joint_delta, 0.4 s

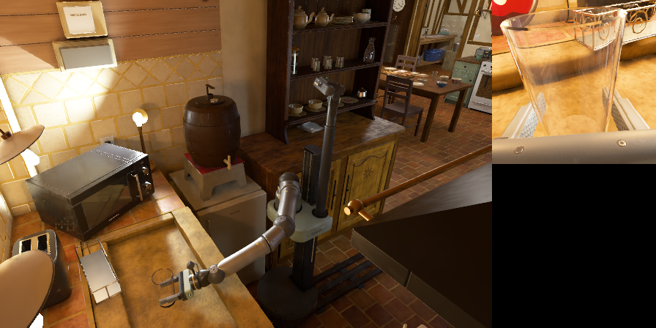R joints -54 88 -72 60 -18 14 -80, 854 226 -1, 93 -31 -21, -32 -95 0, 74. Torso joints 574. Base. Camera 1011 1150 1062, -45 -75 -48, -85 52 -1

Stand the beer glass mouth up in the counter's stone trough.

R500510497496502501509490 B500500500
